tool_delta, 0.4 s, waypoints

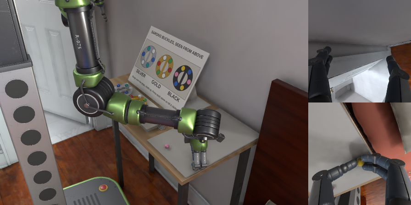R 140 743 760, 0 100 0, 11 0 -99, 9, tips 0 -14 129, 12 12 131, -12 12 131. L -303 490 1813, 9 66 75, 16 73 -66, 126, tips 0 75 145, 12 -74 147, -12 -74 147. Base. Camera 749, 0 54 84, 100 1 0

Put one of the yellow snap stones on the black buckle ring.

R500500491500500500496t500502499i500499499m500498498 L500500500500500500500 B500500500
